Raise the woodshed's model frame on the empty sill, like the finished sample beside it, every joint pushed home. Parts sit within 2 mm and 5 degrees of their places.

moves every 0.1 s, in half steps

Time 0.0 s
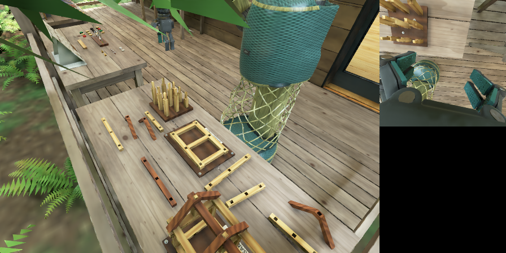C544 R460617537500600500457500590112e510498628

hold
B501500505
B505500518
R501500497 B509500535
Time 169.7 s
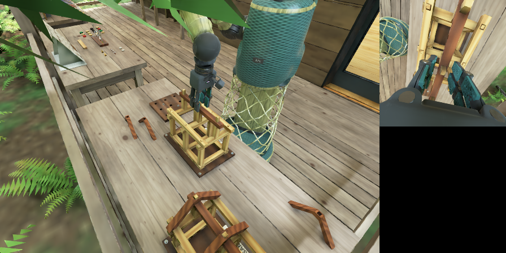C544 R507623410493600507420499440038e481519514

R490432499498500497500
R476450496498500497500
R454480491
R436504488497500499500
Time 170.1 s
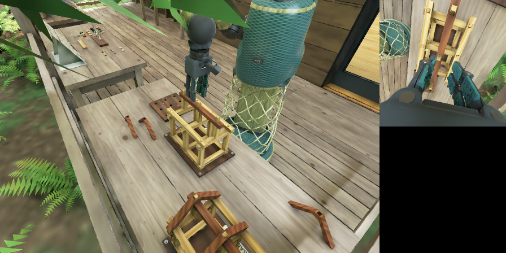C544 R502610409495600505420499440038e479518519

R432532488496500498500
R434552489496500498500e462540500
R456572494496500498500
R478584495496502498500
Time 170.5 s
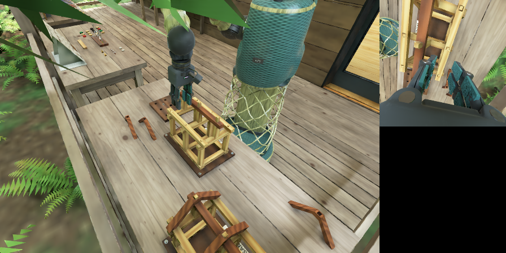C544 R489620407497600502420499440038e472526519

R494582499496502498500
R500572500496500498462e482530490
R503548501e486524492
R501530502
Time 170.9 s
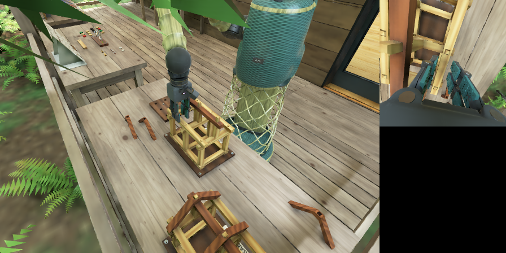C544 R488636407499600501420500440022e469532516

R502512499
hold
hold
hold
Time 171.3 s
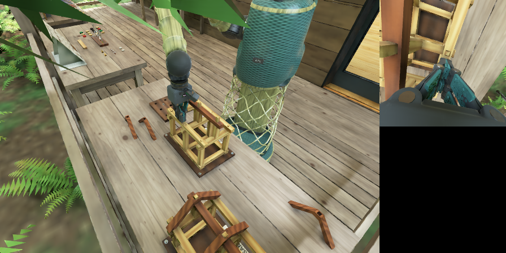C544 R488637407499600500420499440000e469533516

R500512500
R500522500
R500524500
R498526501
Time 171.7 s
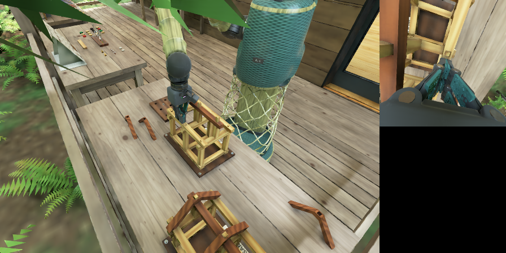C544 R488639407499600500420499440000e469533515

R497528499
hold
hold
R500516500
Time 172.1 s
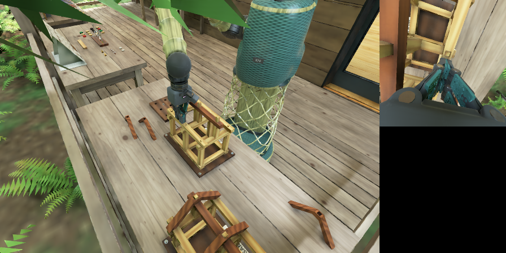C544 R488639407499600500420499440000e469533515

R501506502500500500524
R501494502
R503486501
R503486501
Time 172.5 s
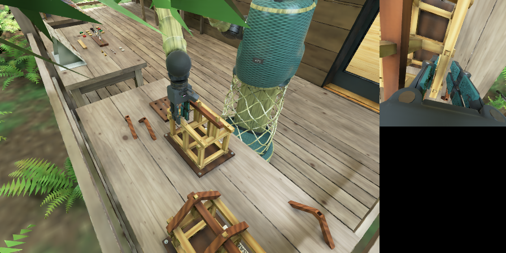C544 R488637407499600500420499440030e469532516

hold
hold
hold
R495486503
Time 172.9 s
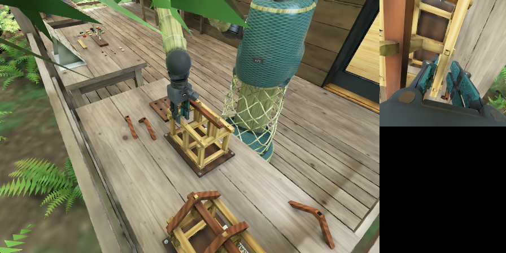C544 R488636407499600500420499440030e469532516

R485472509e489498521
R461472524
R435484540
R417494552
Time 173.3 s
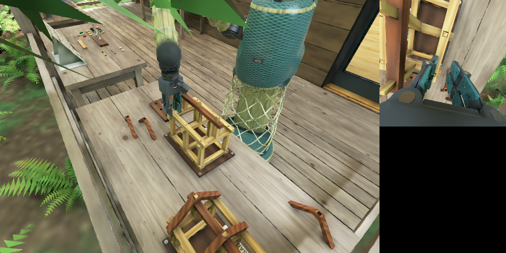C544 R477631413499600500420499440030e465531523

R408504557502500499508e453516565
R406510556e453522565
R404516557500498500500e458522561
R410526556e463524558
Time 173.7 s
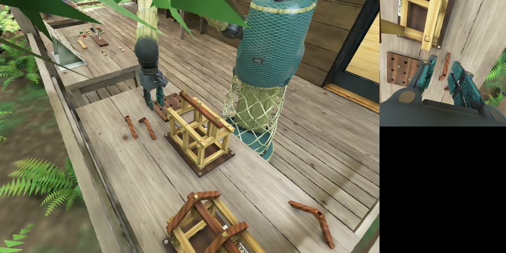C544 R457634426500600500420500440038e456535537

R417538552e464530548
R427560545
R439578535
R461586524
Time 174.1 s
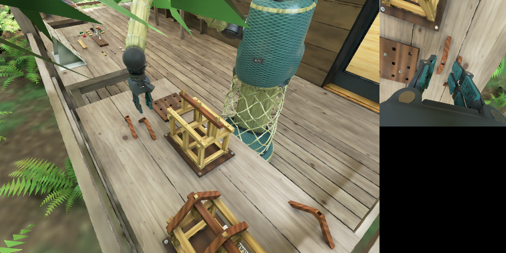C544 R443646434500600500420500439038e449542545

R480578513e482538494
R494560506
R498536501
R500514500
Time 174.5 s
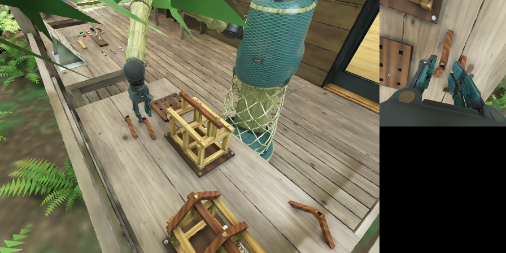C544 R440659436500600500420500439038e446548544

hold
hold
R503500501
R502502499
R502514499
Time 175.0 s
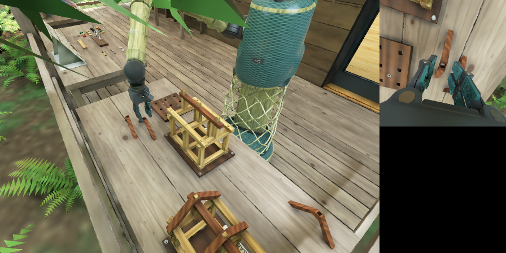C544 R440660436500600500420500440038e446548544

R502528499
R503534501
R502528499
R502514499
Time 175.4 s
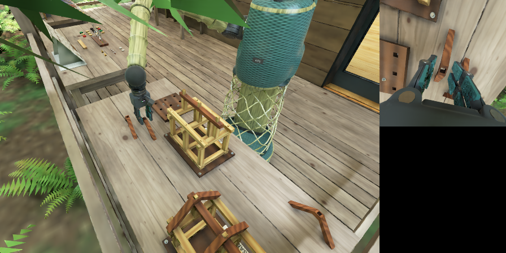C544 R440666436500600500420500440038e446551541

hold
R501500502
R501500502500500500472
hold
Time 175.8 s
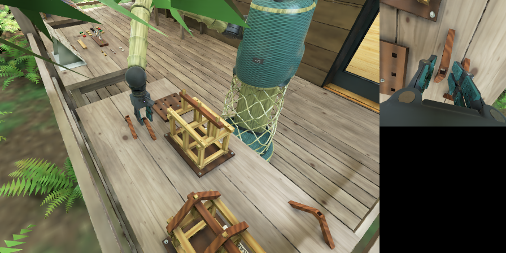C544 R440667436500600500420500439037e446551541

hold
hold
hold
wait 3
R500484500500502500500
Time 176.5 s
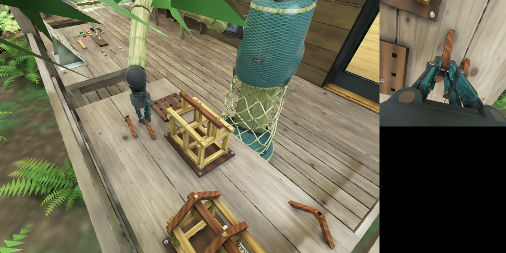C544 R440667436500600500420500439018e446551541

R500466500500508500500
R502444499500520500500e507476515
R504428500500530500500e511468517
R506420499500536500500e517458516
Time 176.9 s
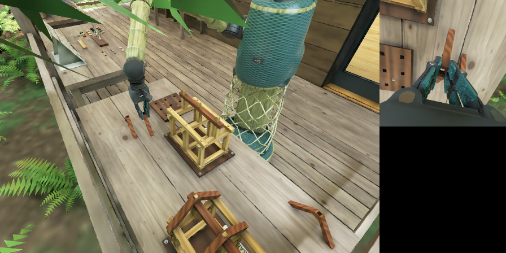C544 R440656436500600500413500451018e447546544

R509418499500536500500e520456513
R511418498502538499500e522454510
R512418497502538499500e522456510
R515418498500538500500e525454510
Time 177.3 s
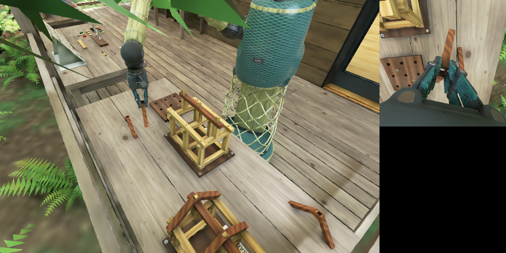C544 R442639436500600500403500477018e452536547

R521422499500536500500e527454509
R527422498502536499500e530454507
R531424497502538499500e531454504
R540430496501538502500e534454505
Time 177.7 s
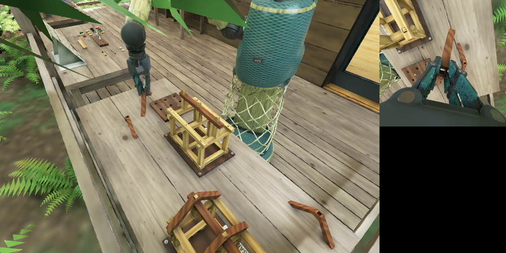C544 R447622435500600500400500506018e458526549

R547434497501536502500
R558444495500536500500
R567452494499538498500
R574468494502538499500
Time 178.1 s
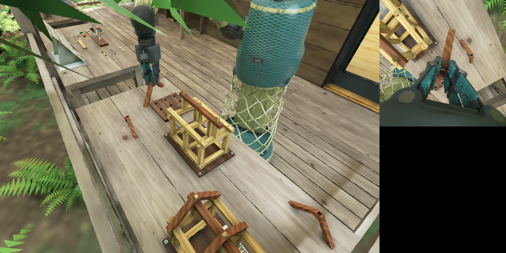C544 R457611435499600499405500530018e467515549

R577478495502538499500e544460487
R581486494500536500500e544464487
R581490494499536498500e547462485
R581498494499538498500e549464481
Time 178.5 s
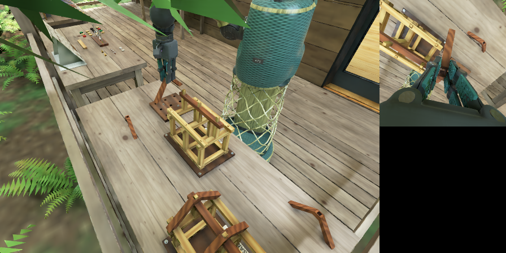C544 R476606433499600500419500558018e477506546

R578506494500536500500e549468477
R562522494500532500500
R543536497501528497500
R523536500501520497500
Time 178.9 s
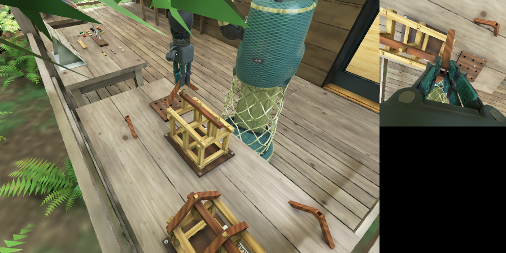C544 R490610432499600500436500577018e487501541

R509528499500512500500
R503514501
hold
hold
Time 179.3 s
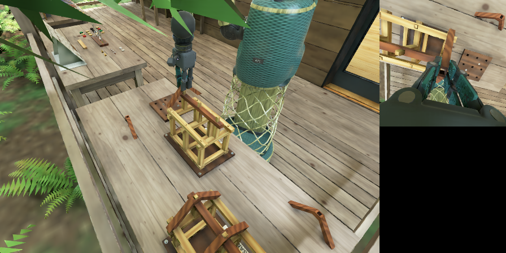C544 R491614432499600500440500580018e488501539

hold
hold
hold
R500504500
R500510500
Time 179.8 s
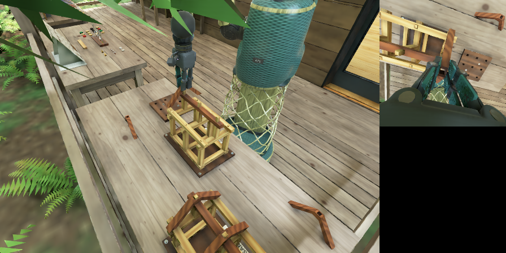C544 R491614432499600500440500580018e488501538

R502514499
R502512499
hold
hold
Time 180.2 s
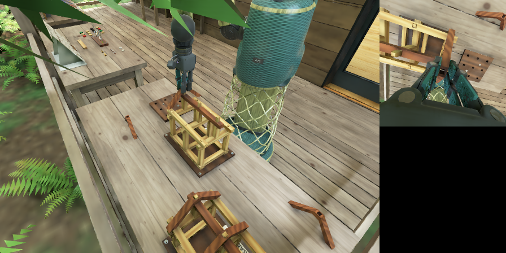C544 R491617432499600500440500580018e488501537

hold
R500514500
R497530499e489512490
R497534499
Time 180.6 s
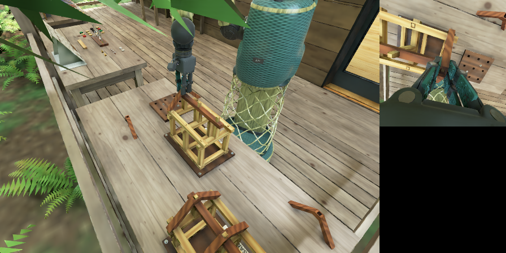C544 R490619432499600500440500580018e487502536

R497530499
R500522500
hold
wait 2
R500506500
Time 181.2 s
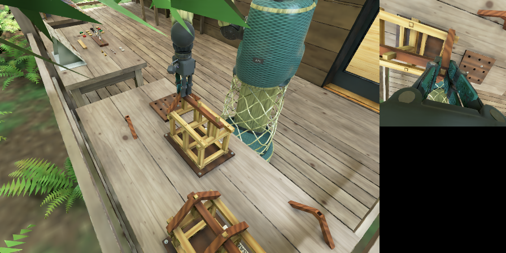C544 R490622432499600500440500580018e486503535

R500502500
R500500500
R500500500500500500520
hold
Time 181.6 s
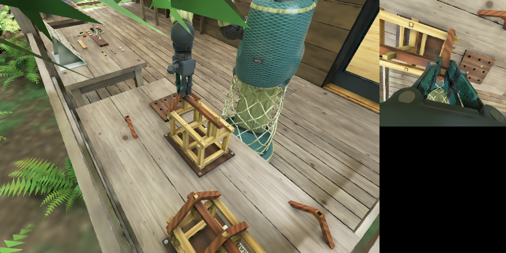C544 R490622432499600500440500580018e487503536

hold
hold
hold
hold
R500484500
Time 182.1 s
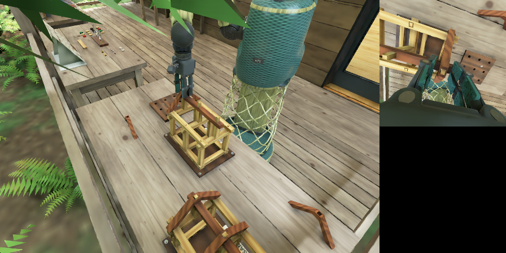C544 R490622432499600500440500580038e487503536

R499468498500496500500
R496446500500484500500
R486434504500474500500e478500537
R467440504500470500500e468510539
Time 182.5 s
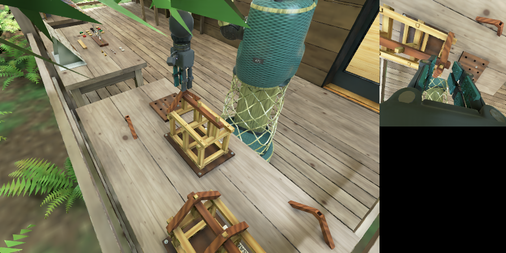C544 R489612432499600500432500573038e485502541

R449460506500470500500e464518529
R435492505500468500500e455530523
R425516504500466500500e448538516
R422536506500466500500e445546510
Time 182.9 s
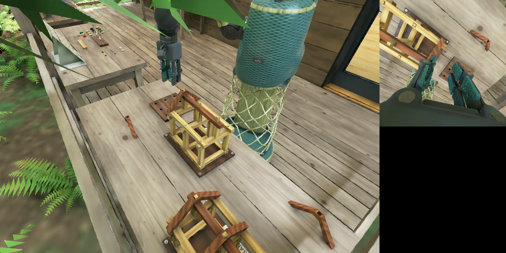C544 R475608433500600499416500554038e475508546

R422544506500466500500e449546508
R427550508501464502500e449548506
R432552507499464503500e454548505
R433554506498464501500e455550504
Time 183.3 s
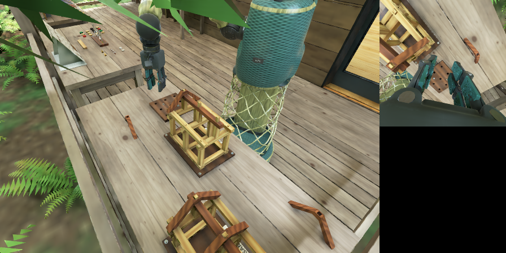C544 R459619435500600500405500530038e464519548

R432554507500464500500e458552505
R430554506501464502500e460552504
R430556506499464503500
R430554506498464501500
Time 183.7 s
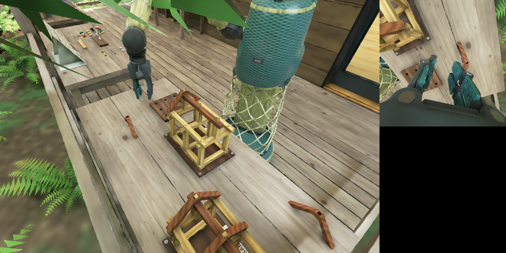C544 R444631436500600500400500503038e455530548

R432554507498464501500
R432554507498466501500
R433554506501466502500
R436558507501464502500e470554497
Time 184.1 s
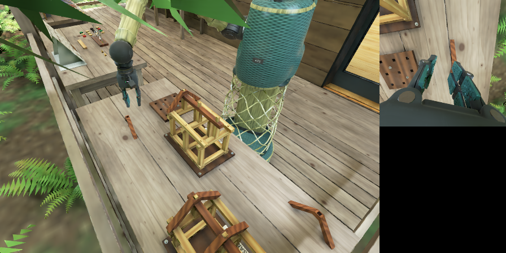C544 R431641438500600500402500480038e449541548

R442560505498464501500
R454560505498468501500
R469556503499474503500
R486542500499482503500
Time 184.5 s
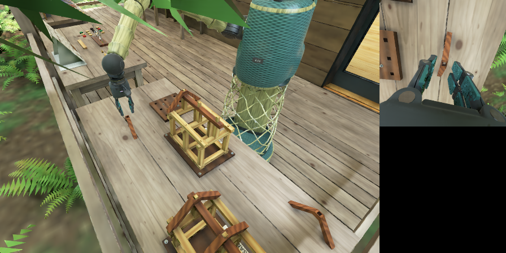C544 R418656439500600500411500454038e444551547

R496526500500490500500
R501510502
R501504502
hold
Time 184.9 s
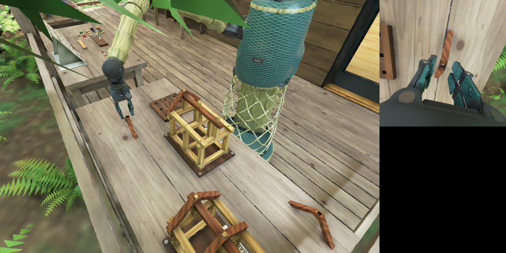C544 R417660439500600500414500450038e443553546

hold
R502498499
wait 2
R503498498
hold
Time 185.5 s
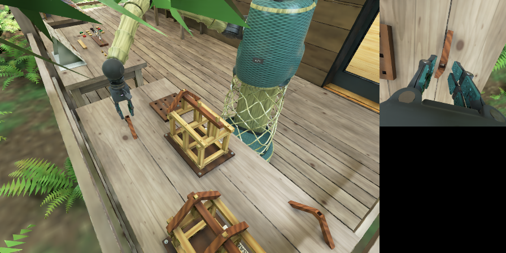C544 R418660439500600500413500450038e443553546

hold
hold
R501514502e496510500
R501530502e494516499
